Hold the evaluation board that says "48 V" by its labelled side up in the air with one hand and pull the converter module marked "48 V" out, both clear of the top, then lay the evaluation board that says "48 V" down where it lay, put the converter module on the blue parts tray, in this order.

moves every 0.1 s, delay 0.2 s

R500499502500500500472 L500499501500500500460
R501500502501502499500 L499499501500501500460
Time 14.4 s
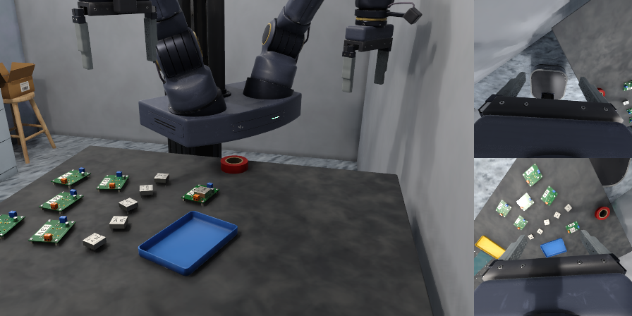C523 R450533438500600500575500566110e439464515 L570553482500600500425500434110e565477559

R501501502502505499500 L497500500500502501460
R503503503503509498500 L495500499499503502500
R505506504505512496500 L494500498499504502460
R506509505506514495500 L491500497499505503460
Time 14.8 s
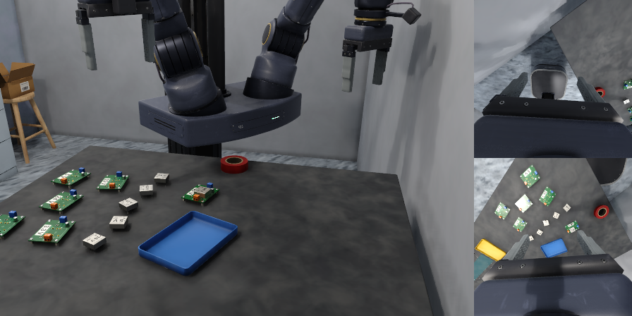C523 R450534438501600502578498562090e439464514 L569553482499600500424499436094e565477559

R507511505506516495500 L486500495499507503465
R508512505507517495500 L482500493499508503500
R508512505507516495500 L478501490498508504500
R508512505507516495500 L476501489497509504500
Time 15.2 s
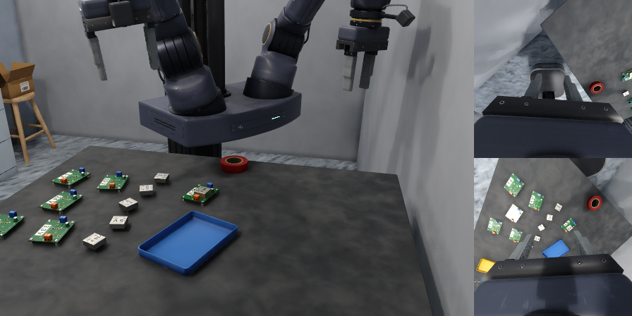C523 R453538440510599510590487542082e440465511 L564554480495600499418495443038e565478557

R509511505507517495500 L475501489497509504500
R509511505507517494500 L475500488497509504500
R509512505506517494500 L475501488496509504500
R508512504506517495500 L476501489496509503500
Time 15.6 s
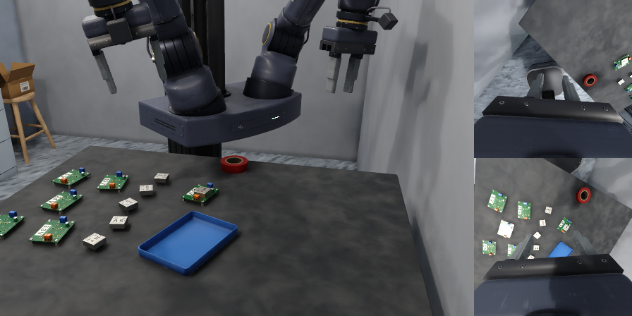C523 R457544441521596517596476517082e441466507 L553554475489599497412489454038e564480554

R508511504507517495500 L476501489496509503500
R509511504507516495500 L476501489495508503500
R509512504507517495500 L476501489494508503500
R509512504507517494500 L476500489494509503500
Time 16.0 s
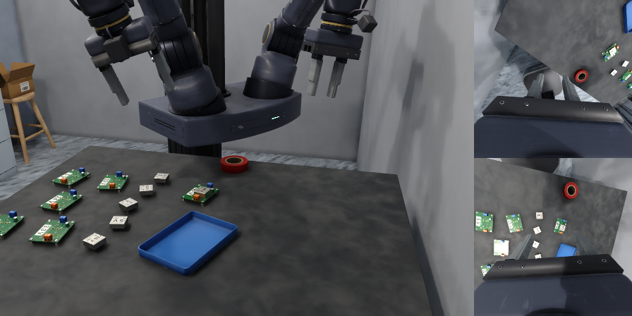C523 R460549442533592519594468490082e441467505 L543555469483598493407482467038e562482550

R509511504507516494500 L476501489495509502500
R509511503507517495500 L476501488494508502500
R508511503507517495500 L477501488494508501500
R508511503506517495500 L477500489494508501500
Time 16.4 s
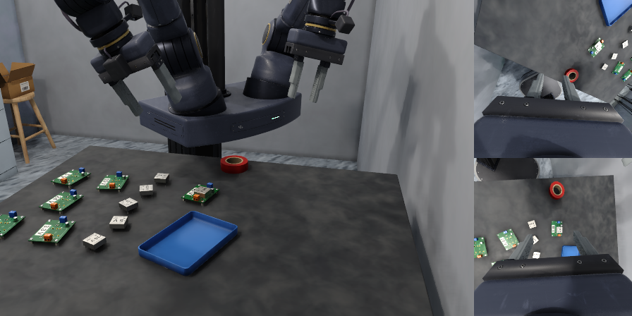C523 R464555443545587519586463464082e441468502 L532556464479597488405477481038e560484547

R508511503506517495500 L477500489493508501500
R508511503507516495500 L478500489493507501500
R508511503507517495500 L477500489493508500500
R508511502506517495500 L477500489493508500500
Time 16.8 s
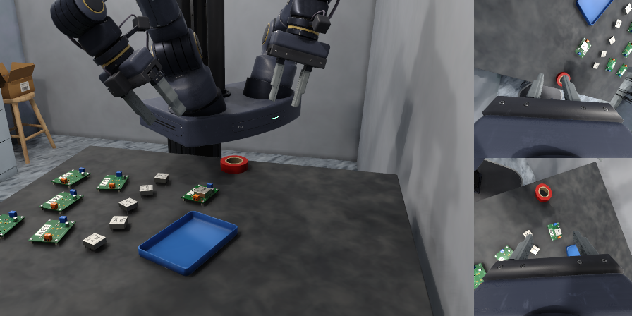C523 R468560444556581514570462439082e440469501 L522556459475595482404474495038e557486545

R508511502506516494500 L478501489493507500500
R507511501507516494500 L479501489493507499500
R506511501507517495500 L478500489492507498500
R506510501507517495500 L478500489492507498500
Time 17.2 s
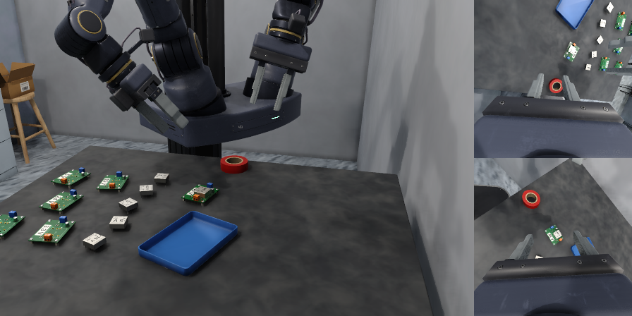C523 R471565444565575507550464421082e440470499 L512557453473593475404474508038e553487542

R506510500507517495500 L479500490492507498500
R506511499507517495500 L479500489493507498500
R505511499506517495500 L479500489493506498500
R504510499506517495500 L480500490492506497500
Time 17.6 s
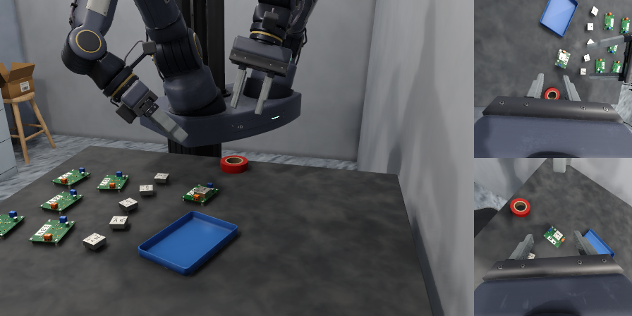C523 R474570443572570498525471408082e440471497 L503558448473591468405479521038e548489539

R504510499507516495500 L480500490492506497500
R504510499507516495500 L480500490492506497500
R504510498507517495500 L480500489493506496500
R504510498506517495500 L482500491493505496500
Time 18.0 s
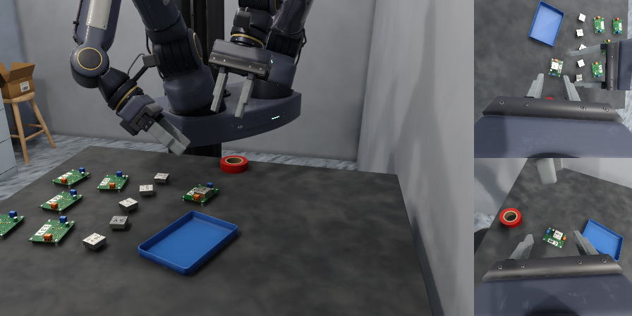C523 R475575442575565486499480402082e439472495 L494558443473588461406485532038e543491537

R503510498506516495500 L486499493493505496500
R503509498506516495500 L491499496494504496500
R503509498506515495500 L494499497496503497500
R502507499505513496500 L495499498497503498500
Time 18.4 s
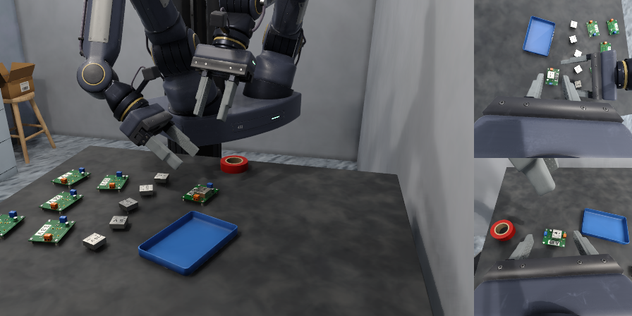C523 R477580441575561473473491404082e439474492 L487558439475585454409494540038e537493535

R501505499504510497500 L496499499497502498500
R501502500502506498500 L497499500
R500500501501502500500 L499499501499501499500
hold
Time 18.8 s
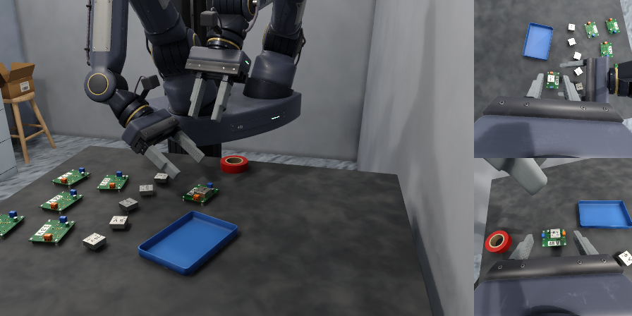C523 R478583440573559465457500410082e438476490 L485558438476584451410500544038e535493535

hold
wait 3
R501498502 L500498503
hold
hold
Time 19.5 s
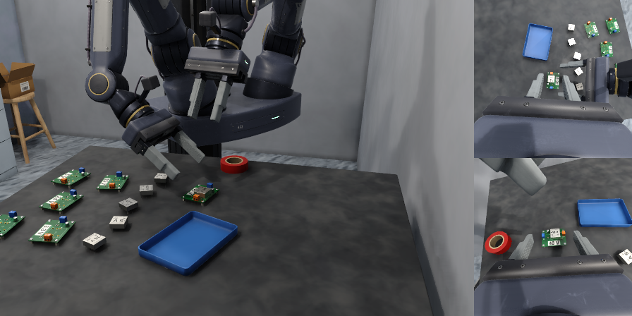C523 R478583440572559464456500410082e438476490 L485558438476584451410500544038e534493535

R500499502
hold
R500501501
R503507499
R506515498
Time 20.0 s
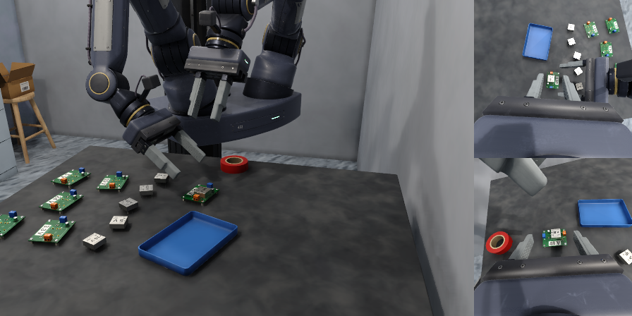C523 R478583440572559464456500410082e438476490 L485558438476584451410500544038e534493535

R508521497499500499500
R508524497
R505520498
R502512500500500500500
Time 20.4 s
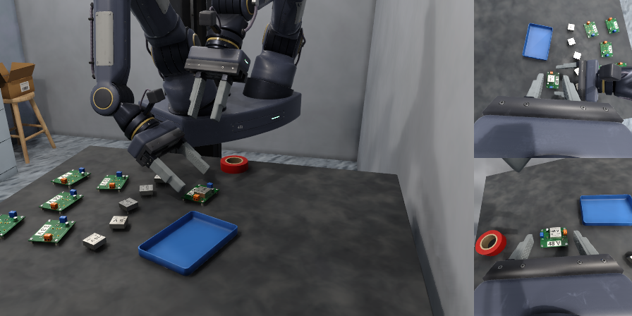C523 R481591439573558464456500410082e438480484 L485558438476584451410500544038e534493535

R501505502
hold
hold
R500499501500500500460
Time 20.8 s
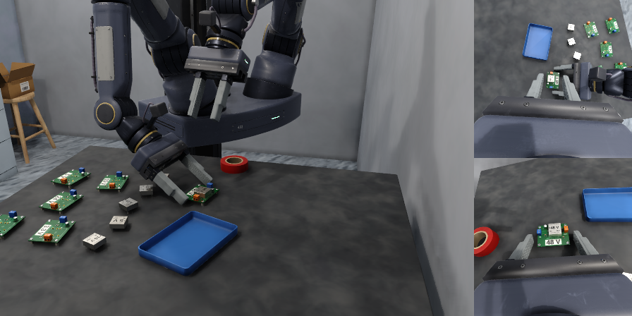C523 R481596438573558464456500410082e438485479 L485558438476584451410500544038e534492535

R500499501500500500460
R500499501500500500460
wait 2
R500499501500500500460
R500499501500500500490
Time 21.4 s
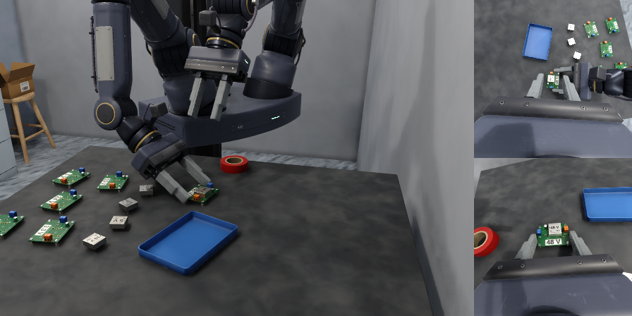C523 R481596438573558464456500410064e438485479 L485558438476584451410500544038e534493535

R500499501500500500490
R500499501500500500490
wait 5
R500493502
R500485502
R501475501
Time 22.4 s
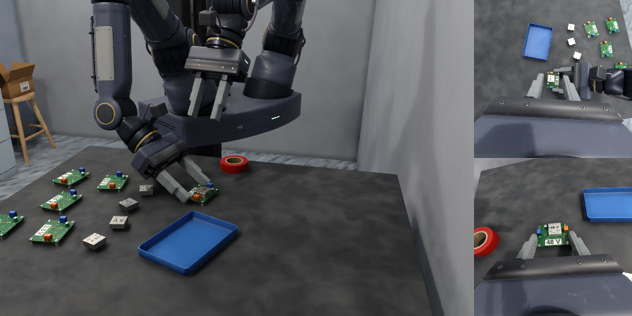C523 R481596438573558465456500410064e438485479 L485558438476584451410500544038e534493535

R501468501
R500465502
R500466502
R500473501
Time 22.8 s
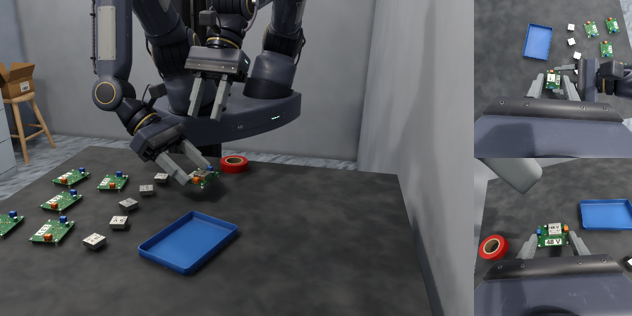C523 R482587438573559465456500410064e439478486 L485558438476584451410500544038e534492535

R500481501
R500490501
hold
hold
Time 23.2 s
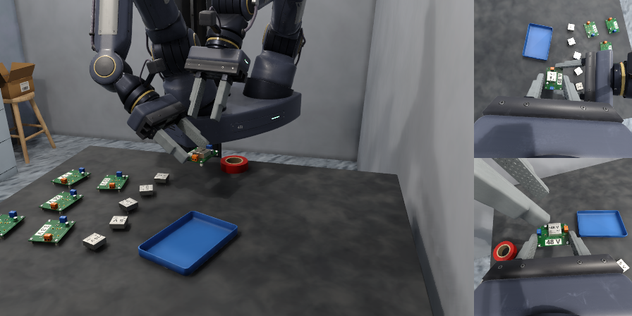C523 R481575438573559465456500410064e439472496 L485558438476584451410500544038e534493535

L500505499
L499513497
L498521495500499501500
L498524494
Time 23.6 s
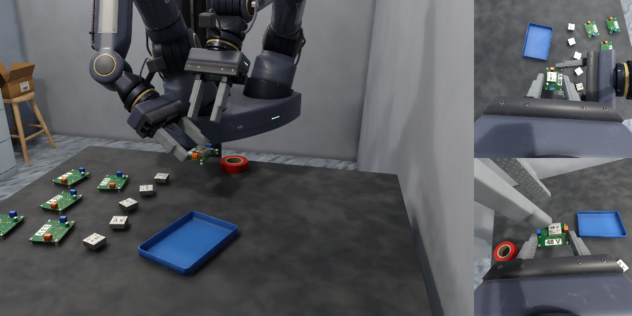C523 R481575438573558465456500410064e439471497 L484560438476584451410500544038e534493535

L498521495
L498517497
L499512498
L499509499
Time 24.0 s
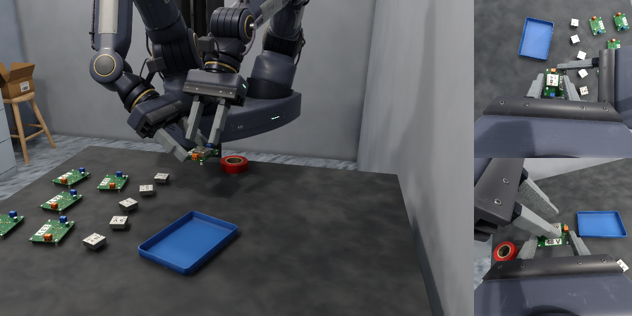C523 R481575438573558465456500410064e439471497 L483569435476584451410499544038e533499531

hold
L500501501
hold
L500499502500500500462
